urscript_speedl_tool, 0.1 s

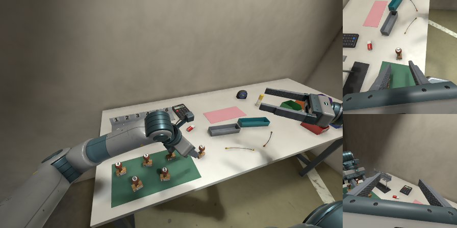R 355 275 437, -82 7 57, 58 2 82, 128. L 79 482 363, 44 83 33, 59 0 -80, 60. Camera 603, 0 62 78, 100 0 0

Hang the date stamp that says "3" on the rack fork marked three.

speedl(in_tool([0.000, 0.000, 0.000, 0.00, 0.00, 0.00]), a=5) # right
rq_move(0) # right
speedl(in_tool([0.000, 0.000, 0.000, 0.00, 0.00, 0.00]), a=5) # left
rq_move(136) # left
